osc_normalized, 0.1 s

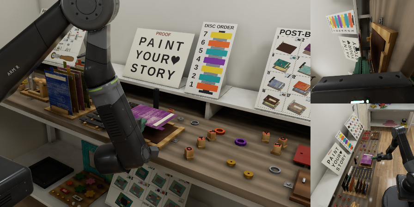R 473 -298 63, 99 17 0, 0 0 -100, 1. Base. Camera -243 -716 462, 82 43 -37, 47 -88 2

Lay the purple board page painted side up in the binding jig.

[-0.001, -0.001, -0.014, 0.000, 0.000, 0.000, 1.00, 0.000, 0.000, 0.000]
